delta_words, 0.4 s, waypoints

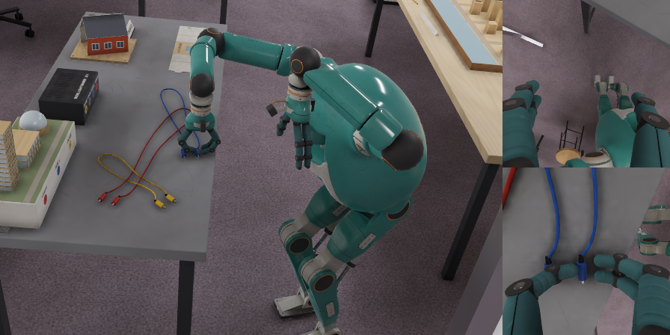R -63 1066 1569, 0 100 0, 96 0 27, 20, tips 0 -19 130, 12 18 131, -12 18 131. L 182 830 1280, 0 100 0, -35 0 94, 126, tips 0 75 145, 12 -74 147, -12 -74 147. Base. Camera 1951, 6 58 82, 100 -10 0

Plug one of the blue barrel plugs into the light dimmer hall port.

R right 4 down 6 away 2 ccw 1 open 1t500500500i500501500m500501500 L right 0
